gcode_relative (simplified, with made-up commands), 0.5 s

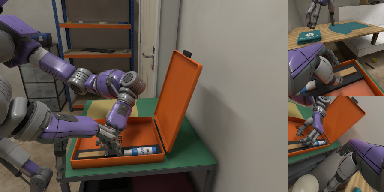R 570 -239 162, 17 4 -98, 69 71 15, 96, tips 15 -12 123, 21 106 124, 4 106 125, -13 107 122. L 529 -58 74, -47 -19 -86, -23 97 -9, 32, tips 15 -22 124, 23 -67 125, 6 -70 125, -10 -42 58. Base. Camera 725 -521 448, -12 91 -40, 99 14 2

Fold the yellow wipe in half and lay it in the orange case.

T2 G91 G1 X-11.4 Y42.4 Z27.1 A0.0 B0.0 C0.0 S60.0
T2 M100 (thumb) 0.0 7.0 0.2
T2 M100 (index) 0.0 -9.3 0.6
T2 M100 (middle) 0.0 -8.7 0.2
T2 M100 (ring) 0.0 1.1 4.5
